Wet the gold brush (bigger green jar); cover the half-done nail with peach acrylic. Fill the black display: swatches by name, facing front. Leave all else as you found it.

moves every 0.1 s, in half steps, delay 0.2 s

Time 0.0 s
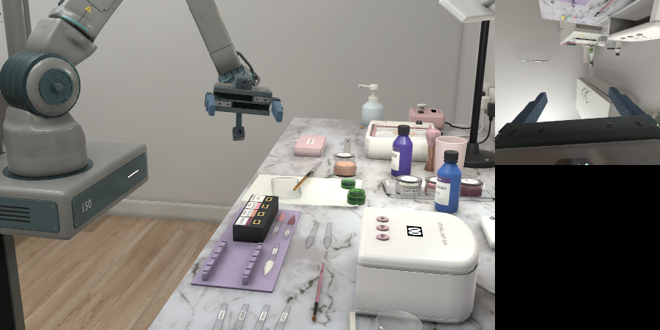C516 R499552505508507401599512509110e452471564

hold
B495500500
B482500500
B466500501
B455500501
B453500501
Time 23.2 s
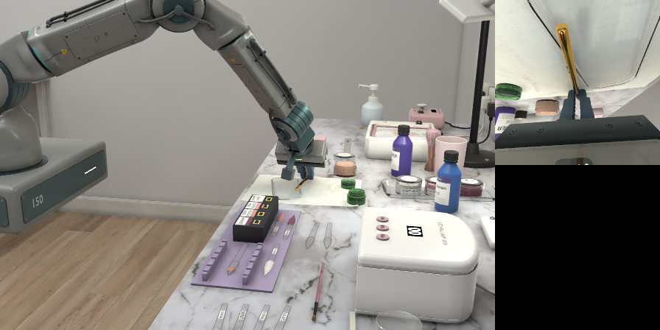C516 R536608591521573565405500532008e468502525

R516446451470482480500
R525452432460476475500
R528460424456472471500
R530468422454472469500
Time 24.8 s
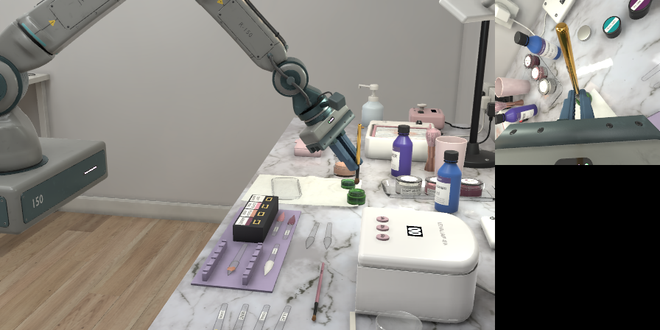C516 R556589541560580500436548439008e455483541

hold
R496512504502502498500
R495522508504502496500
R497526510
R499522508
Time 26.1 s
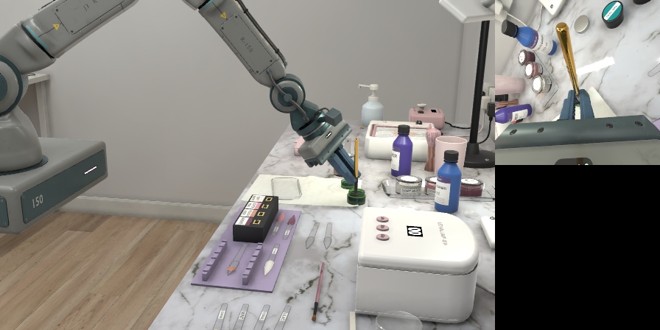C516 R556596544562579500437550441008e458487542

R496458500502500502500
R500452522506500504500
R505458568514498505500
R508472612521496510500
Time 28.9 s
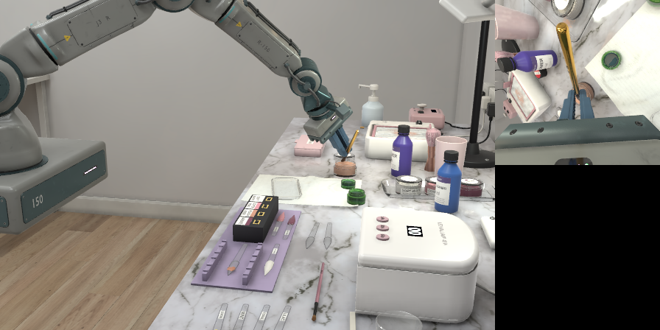C516 R559595593548582530432557454008e462497551

R500502500
R500504500
R500500500
hold
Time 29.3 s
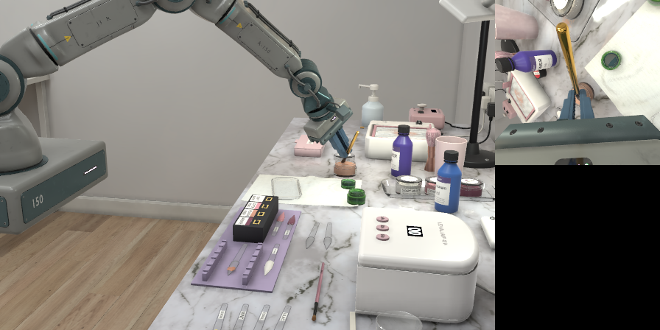C516 R559596593548582530432557454008e462498551

hold
hold
hold
hold
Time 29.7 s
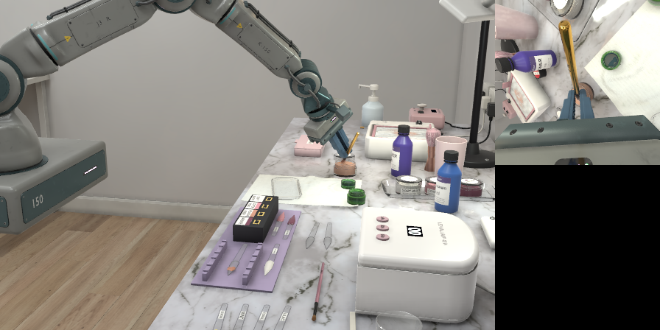C516 R559596593548582530432557454008e462498551

R493478486500502502500
R486460469502504504500
R467460430505510508500
R450478395507514514500
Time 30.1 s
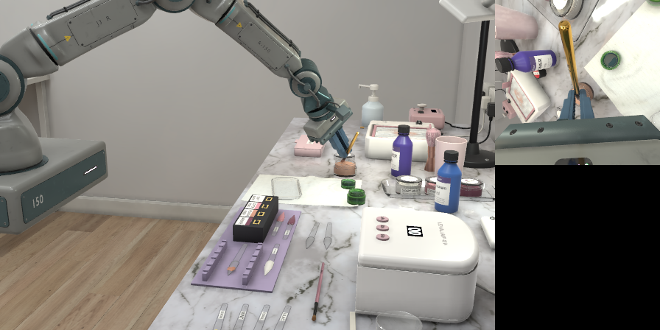C516 R558593591548583530431556454008e460494549

R442486374507516518500
R438490368509516519500
R436494368509516519500
R436496366507516518500
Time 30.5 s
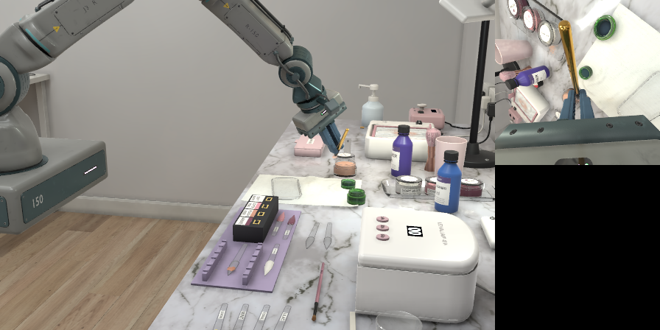C516 R548588568542586530421551465008e455481531

R436498366507516518500
R436500368507516518500
R436504368507516518500
R436504368507516518500
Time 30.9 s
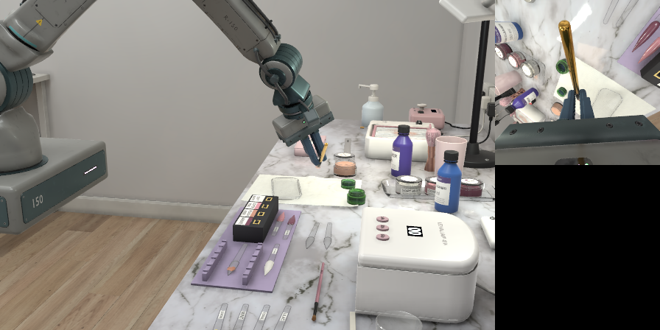C516 R534587540535589530412542478008e448474513

R436506368509516519500
R436508368509516519500
R438512370507516518500
R438512370507516518500
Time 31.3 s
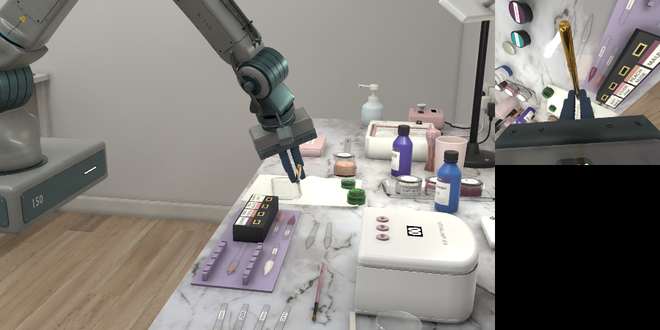C516 R520588512527591532405531492008e442472499

R436514370507516518500
R436518370507516518500
R438524372507516518500
R440528374507514518500
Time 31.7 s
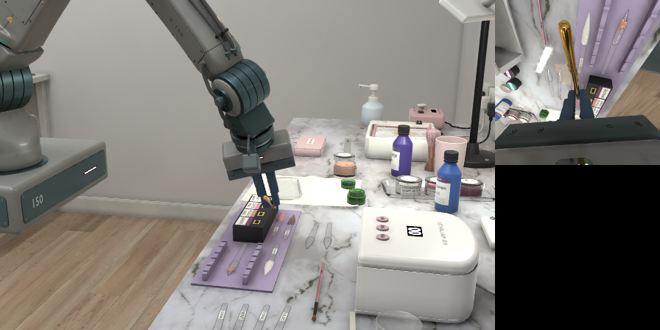C516 R506591483519592535402519505008e438474487

R443534382507514516500
R446538394507514514500
R460534419505512512500
R476526448503508508500
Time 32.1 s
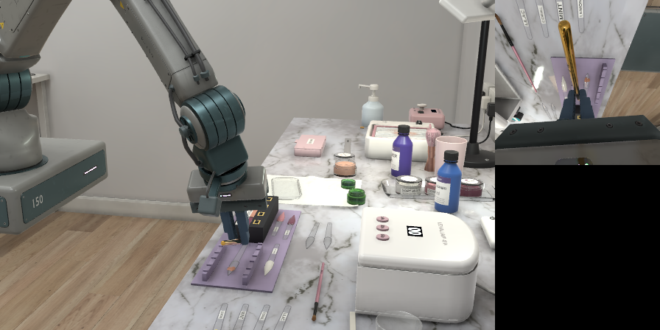C516 R493597457512591539402506517008e438483474

R488514477
hold
R500500500
hold
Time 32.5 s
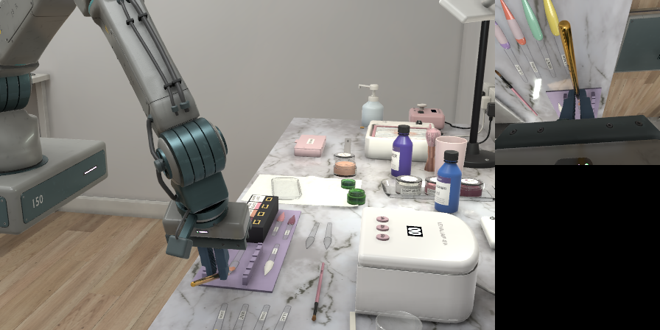C516 R488602447510591540402501522008e438487470

hold
hold
R500500520500504502497
R501502536500506504505
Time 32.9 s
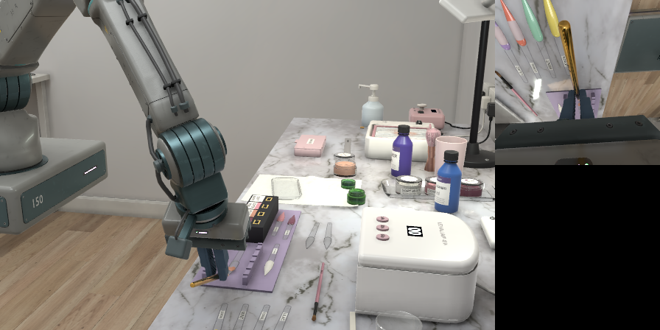C516 R488602447510591540402501522008e438487470

R503502538500504504500
R504504528
R503504516
R503502508
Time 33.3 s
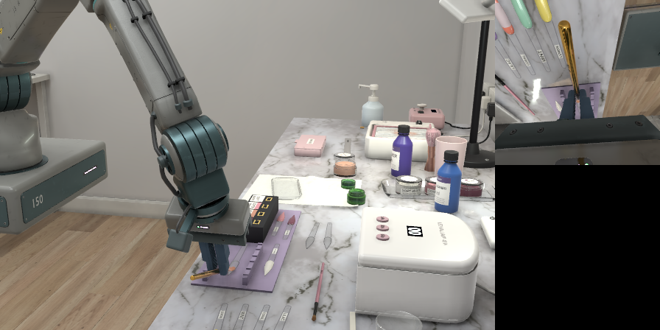C516 R489602454509591540403499525007e439485473

R503502508
R503504512
R503502516
R503502516
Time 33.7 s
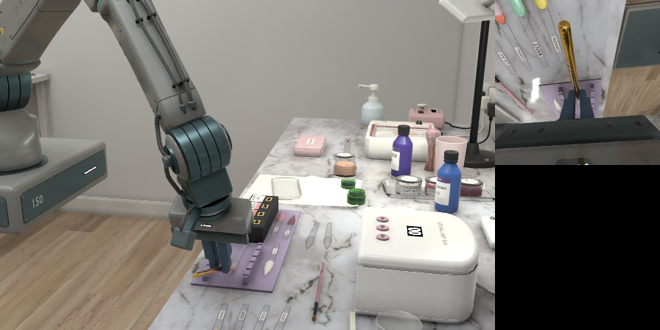C516 R489603456509591540403499525007e440485474

R503502514
R503502512
R503500514
R503502514
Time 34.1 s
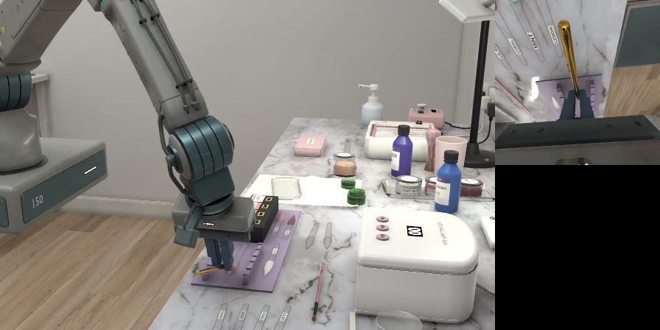C516 R490603459509591540403499525008e440485475

R503502514
R503502514
R503502514
R503502512
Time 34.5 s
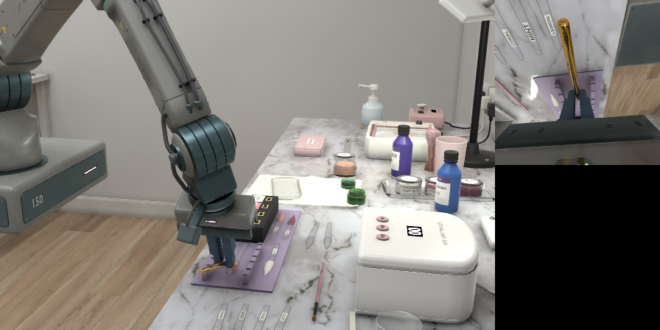C516 R490604462509591540403499525007e441484476

R503500508
R502500506
R500494502
R500490498
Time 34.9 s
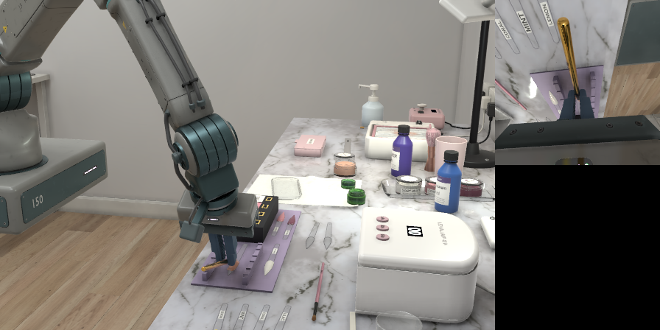C516 R491604464509591540403499525007e441484477

R495492482
R491496467e488506479
R489498455e486510473
R488498449e490512475
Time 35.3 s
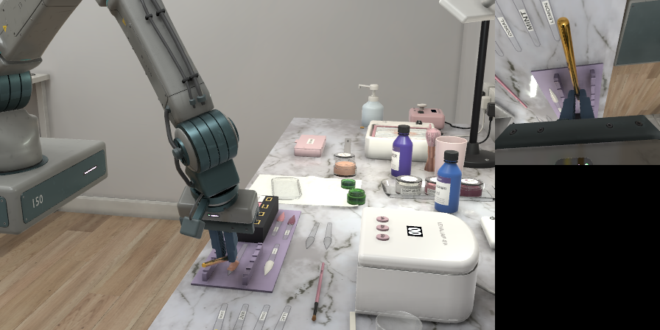C516 R490602462509591540403499525007e440483476

R490498447e492514477
R490498447e494516478
R493498466e497510488
hold
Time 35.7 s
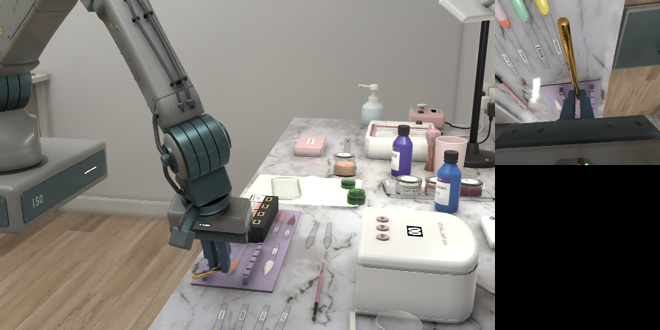C516 R488602451509591540403499525007e438487470

hold
R500500500
R500500502
R503502518
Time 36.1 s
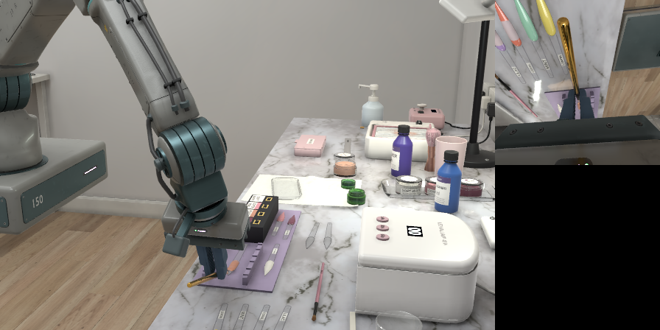C516 R488602448509591540403499525007e438487470

R507504534498500498500
R505504534
R504504526
R503506516
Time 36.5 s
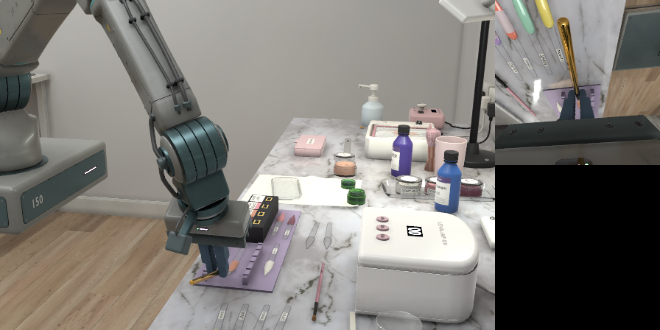C516 R489602453510591539403500525007e438485472

R503504508
R503502508
R503502512
R503502516
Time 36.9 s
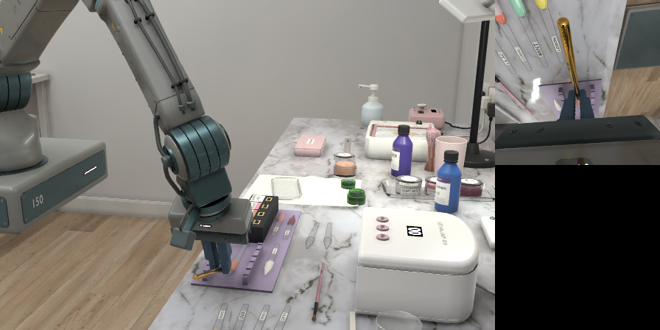C516 R489603456510592539403500525007e439485473

R503502514
R503502514
R503502514
R503502514
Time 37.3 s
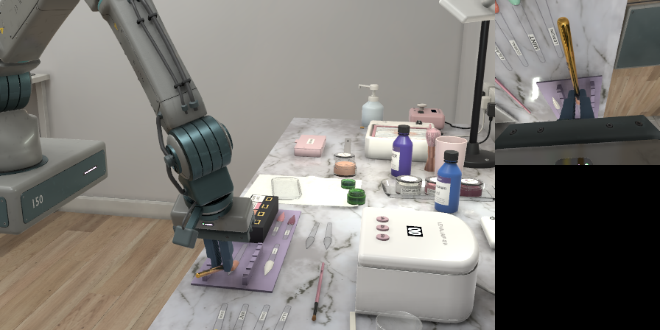C516 R490604459510591539403500525007e439484474

R503502514
R503502516
R503502516
R503502512
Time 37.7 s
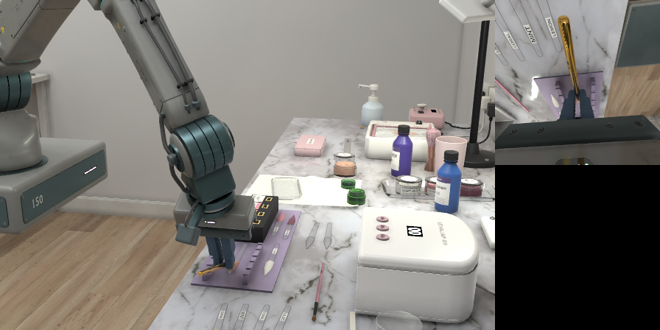C516 R490604461510591539403500525007e440484475

R503502510
R501502508
R500500506
R500496502
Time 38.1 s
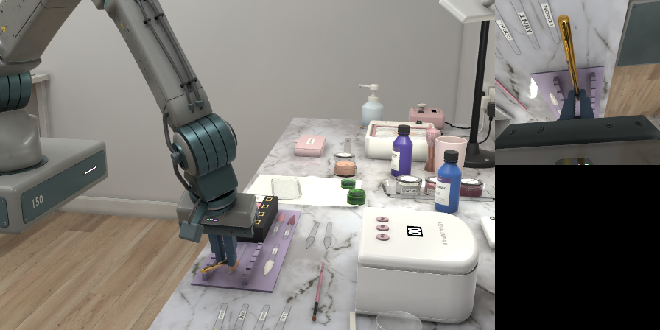C516 R491604464510591539403500525007e440483476

R500490498
R495490484
R491494467
R490498453
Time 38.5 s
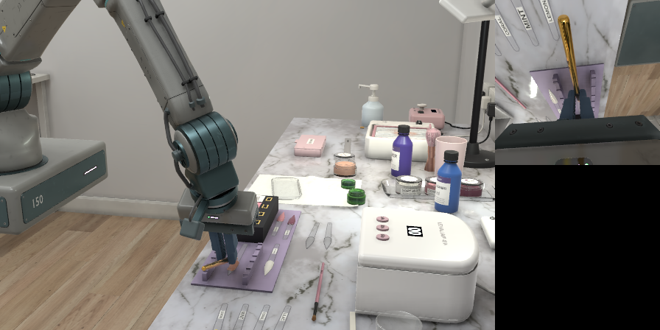C516 R491603464510591539403500525007e440483477

R490498449
R490498447
R490496447
R493498466
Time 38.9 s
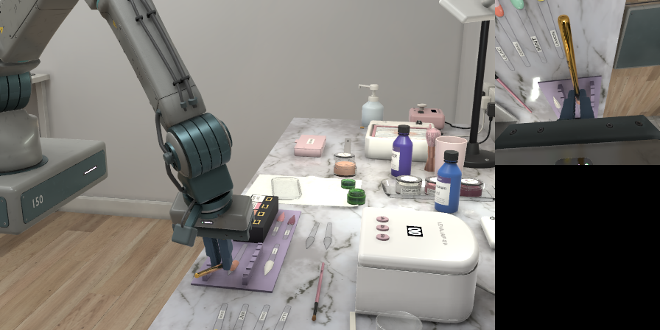C516 R489602454510591539403500525007e438485472

hold
R500498500
hold
hold
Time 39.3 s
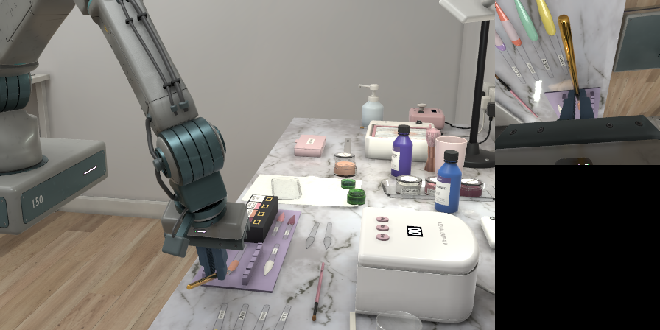C516 R488602448510591539403500525007e438487470

hold
R503504518498498502500
R507506534
R507506536498498502500
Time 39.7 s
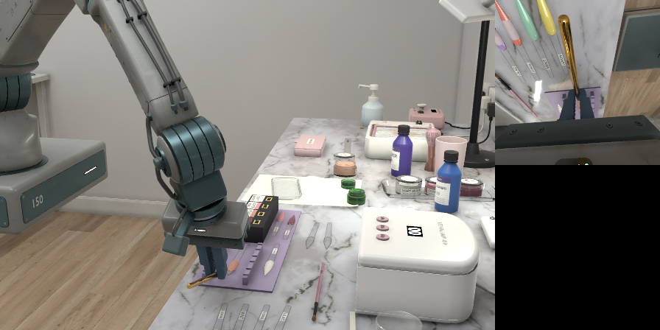C516 R488602449510592539403500525007e438486471

R504504526
R503504514
R502504506
R500504498
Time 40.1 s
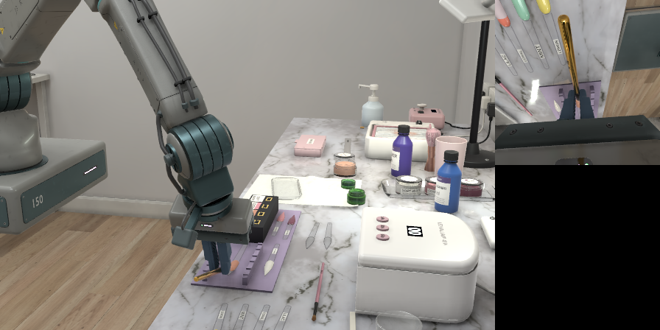C516 R489603455508592538403498523007e440485474

R498504494
R497504490
R497504490
R497504490
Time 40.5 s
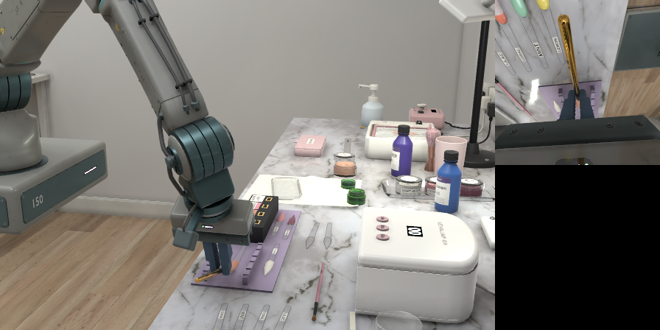C516 R489604455508592539403499523007e440486473

R497504490
R497504488
R499502490
hold
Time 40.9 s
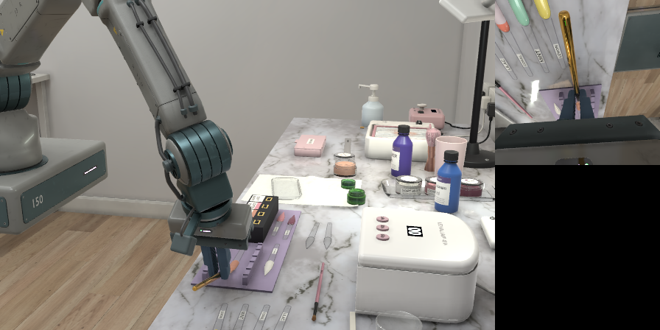C516 R488605453508592539403498523007e440487472

R500500504
R501500508
R503500508
R502500502
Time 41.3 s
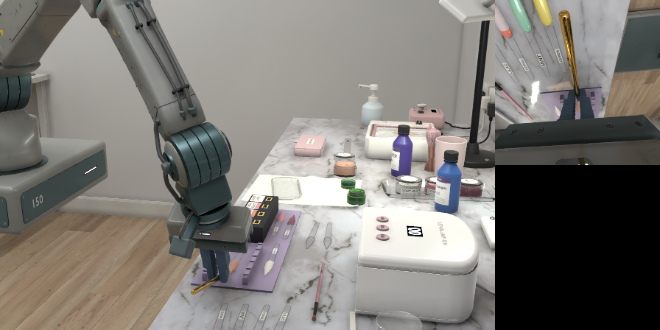C516 R488605452508592538403498524007e440487472

R500500496
R497500492
R497500492
R500500498
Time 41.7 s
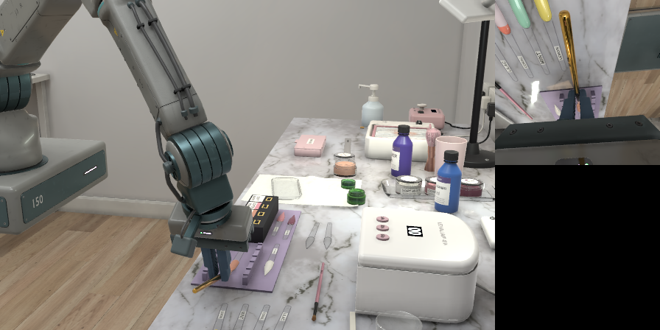C516 R488605452508592538403498523007e440487472

R500500504
R501500508
R502500506
hold
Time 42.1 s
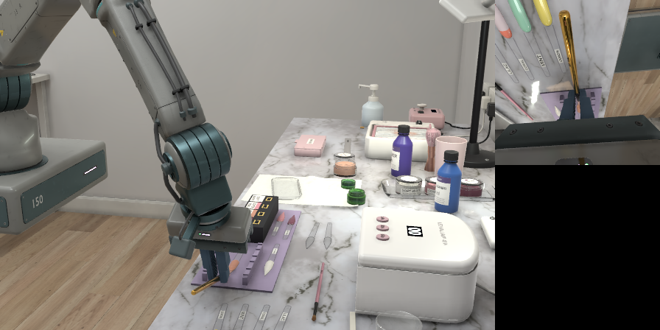C516 R488605452508592538403498524007e440487472

R500500496
R497500492
R497500490
R497494492
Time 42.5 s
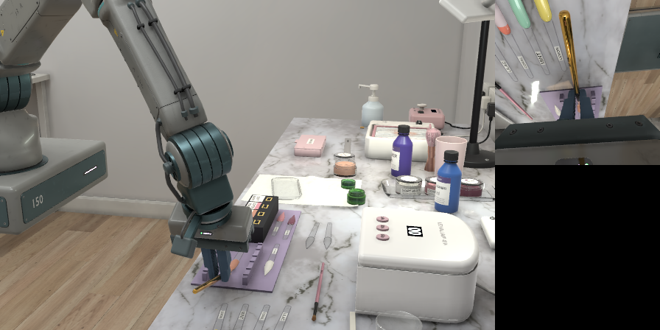C516 R488605452508592538403498523007e440487472

R502488494
R518482501
R533482508
R525490506
